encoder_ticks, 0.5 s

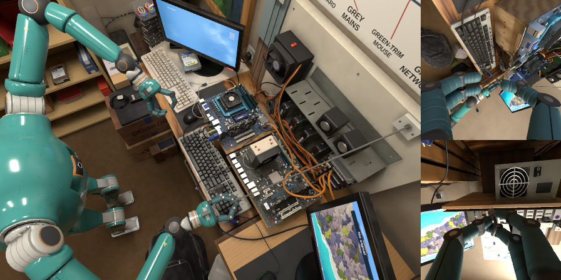R joints 47 66 -28 111 -24 -42 -1, 677 -305 929, 100 4 1, -4 100 1, 0, tips 0 -6 142, 12 15 147, -12 -8 141. L joints 167 74 -147 117 164 -12 172, 554 108 1002, 43 -64 -63, 81 -4 59, 30, tips 0 24 130, 12 -23 131, -12 -23 131. Torso joints 382. Base. Camera 530 -395 1776, 16 38 -91, 94 -34 2
2579,2793,1729,3311,1771,1573,2033,0,0,-6,142,12,15,147,-12,-8,141,3947,2892,380,3374,3909,1915,3999,30,0,24,130,12,-23,131,-12,-23,131,382,0,0,2048

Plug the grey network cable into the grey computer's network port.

2536,2697,1860,3260,1748,1766,2219,0,0,24,120,12,-18,129,-12,-26,129,3948,2892,379,3375,3909,1915,4000,30,0,24,130,12,-22,131,-12,-23,131,382,0,0,2048
